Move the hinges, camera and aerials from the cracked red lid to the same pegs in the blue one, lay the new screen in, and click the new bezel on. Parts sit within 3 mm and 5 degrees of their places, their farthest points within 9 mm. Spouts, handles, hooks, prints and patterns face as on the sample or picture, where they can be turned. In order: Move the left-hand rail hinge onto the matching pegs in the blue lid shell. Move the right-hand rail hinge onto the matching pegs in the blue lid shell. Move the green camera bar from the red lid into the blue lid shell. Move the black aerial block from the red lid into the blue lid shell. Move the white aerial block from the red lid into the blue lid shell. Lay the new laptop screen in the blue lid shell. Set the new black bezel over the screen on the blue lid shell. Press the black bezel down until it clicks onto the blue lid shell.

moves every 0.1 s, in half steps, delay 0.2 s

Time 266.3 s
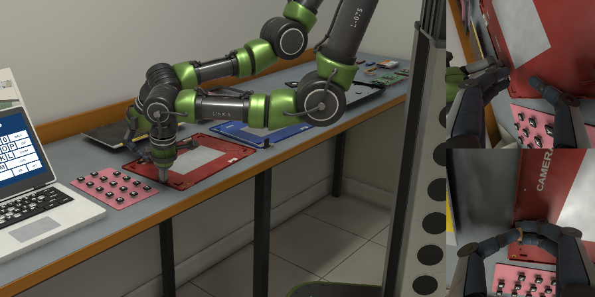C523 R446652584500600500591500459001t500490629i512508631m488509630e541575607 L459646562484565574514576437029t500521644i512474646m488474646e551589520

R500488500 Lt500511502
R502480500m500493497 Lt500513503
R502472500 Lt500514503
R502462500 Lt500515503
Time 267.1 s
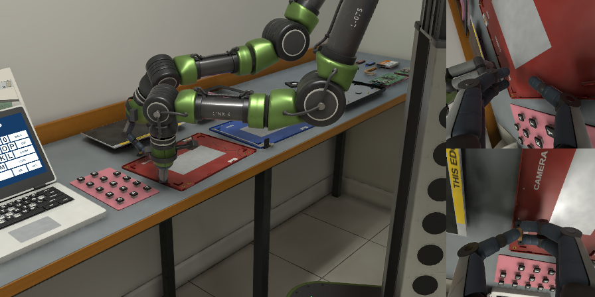C523 R446645584500600500591500459001t500490630i512508631m488509631e542576607 L459646562484565574514576437031t500522644i512474646m488474646e551589520

R500496500 Lt500519503
Lt500520503
Lt500521503
Lt500522503
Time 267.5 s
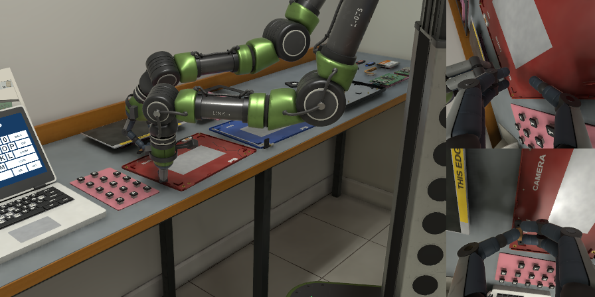C523 R446645584500600500591500459001t500490630i512508631m488509631e542576607 L459645563484565574514576437032t500523644i512474646m488474646e551589520

hold
Lt500523503
R498500500 Lt500523503
R498502500 Lt500524503
Lt500524503
Lt500525503
hold
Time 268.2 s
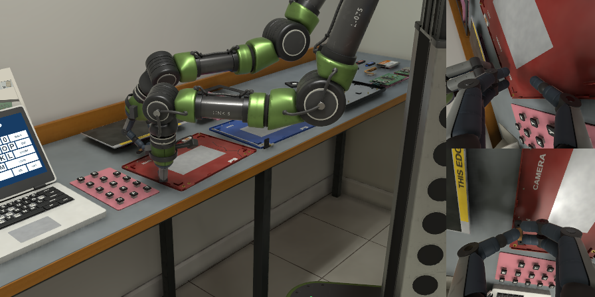C523 R446645584500600500591500459001t500490630i512508631m488509631e542576607 L459645563484565574513576437033t500524645i512474646m488474646e551589520

Lt500526502
hold
R500496502i500493496m500495498 Lt500526502
R504474507500502500500t500509494i500494496
R514452518500504500500t500508495m500496499 Lt500527502
R538448546500510502500t500507495i500494497
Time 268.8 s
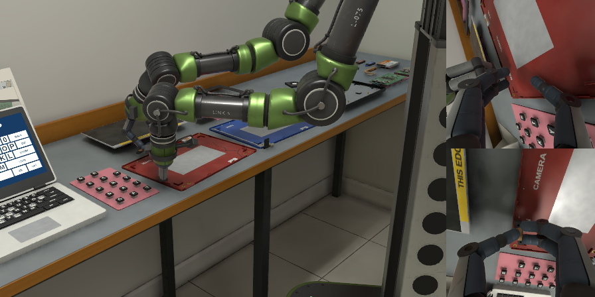C523 R446644584500600500591500459001t500490629i512509631m488509631e542576607 L459645563484565574513576437034t500525645i512474646m488474646e551589520

R563456574500514502500i500495497m500497499
R584474598500516500500t500506496 Lt500528501
R592486608500516500500
R595496611500516500500 Lt500528501
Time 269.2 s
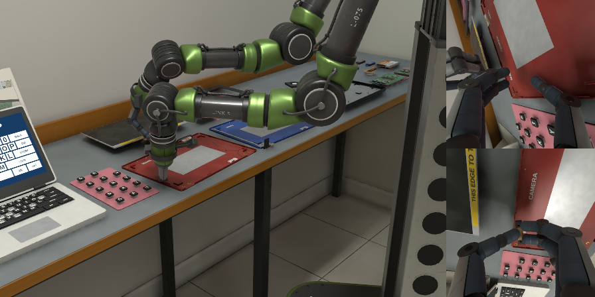C523 R452637592499600500589501454001t500491629i512509631m488509632e552583613 L459645563484565575514576437034t500525645i512474646m488474646e551589520

R595504613502518500500 Lt500528501
R595506613502518500500
R595510611502518500500
R595510611502518500500 Lt500528501
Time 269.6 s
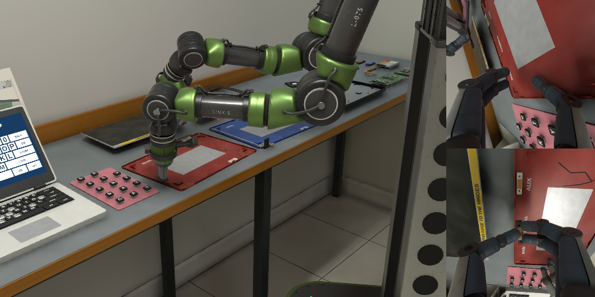C523 R467636610498600500584501446001t500491629i512509631m488509632e568589621 L459645563484565575513576437035t500527645i512474646m488474646e551589520

R595512611502518500500
R595514611500518500500
R593518610500518500500
R592524608502516500500 Lt500528501
